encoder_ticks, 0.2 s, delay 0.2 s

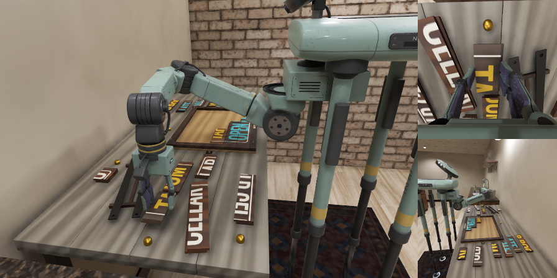R joints 11 111 -83 109 -68 90 11, 538 332 54, 1 0 -100, 100 -3 1, 48. Torso joints 588. Base. Camera 301 844 479, 18 -89 -42, -98 -18 -4
2173,3309,1106,3286,1270,3068,2170,48,588,0,0,2048

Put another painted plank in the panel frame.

2352,3311,1201,3406,1317,3096,2131,38,588,0,0,2048
